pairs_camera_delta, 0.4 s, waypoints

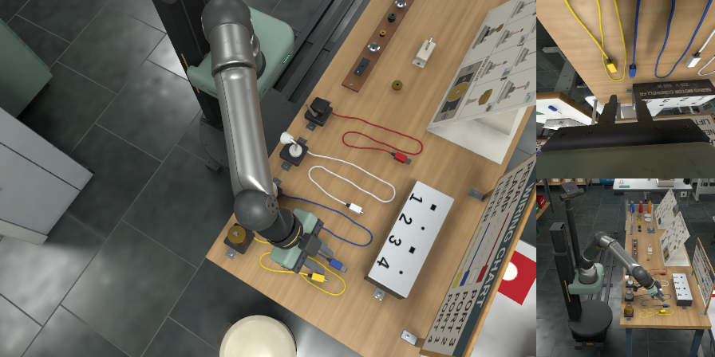R 112 169 826, 59 53 61, 48 -84 26, 30. Base. Camera 942, -7 -34 -94

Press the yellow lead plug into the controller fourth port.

position x=-11 y=+41 z=+36 rotation rx=+0.3 ry=-2.3 rz=-1.2 | base forward=+0 left=+0 turn_left=+0.0
